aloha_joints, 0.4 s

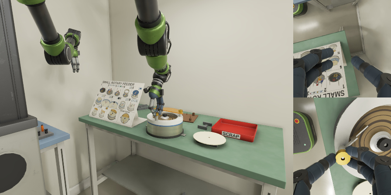R joints -24 45 32 17 -110 28, 584 40 136, 5 1 -100, 100 -4 5, 14, tips 0 -17 145, 12 15 146, -12 14 146. L joints 43 38 81 -17 -82 -157, 531 684 353, 0 0 -100, 35 94 0, 30, tips 0 24 145, 12 -23 146, -12 -23 146. Torso joints 826. Base. Camera -185 -452 409, 79 57 -20, 58 -81 -1
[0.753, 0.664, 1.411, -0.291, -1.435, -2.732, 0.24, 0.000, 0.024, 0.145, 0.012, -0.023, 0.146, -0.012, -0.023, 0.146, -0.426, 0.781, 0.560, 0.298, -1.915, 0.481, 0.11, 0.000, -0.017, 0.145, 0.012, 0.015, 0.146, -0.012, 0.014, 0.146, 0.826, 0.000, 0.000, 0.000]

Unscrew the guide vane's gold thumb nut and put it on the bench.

[0.753, 0.664, 1.411, -0.290, -1.436, -2.733, 0.24, 0.000, 0.024, 0.146, 0.012, -0.024, 0.146, -0.012, -0.024, 0.146, -0.521, 0.778, 0.568, -0.301, -1.918, -0.502, 0.00, 0.000, -0.007, 0.142, 0.012, 0.009, 0.144, -0.012, 0.008, 0.144, 0.826, 0.000, 0.000, 0.000]
